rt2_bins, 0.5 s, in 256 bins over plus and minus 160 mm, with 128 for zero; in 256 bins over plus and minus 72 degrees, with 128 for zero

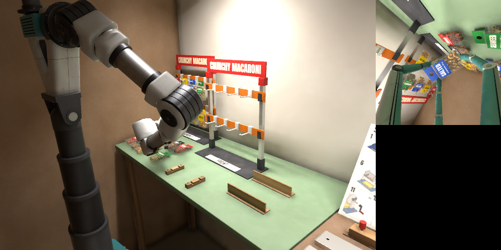R 467 -87 130, 87 35 -34, -39 92 -4, 75, tips 0 -29 200, 62 35 200, -26 17 200. Base. Camera -374 -1014 572, 67 67 -32, 69 -72 -6

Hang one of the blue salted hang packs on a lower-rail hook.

0 136 96 138 103 122 106 168 128 128 128 128 128 128 128 128 128 128 128 128
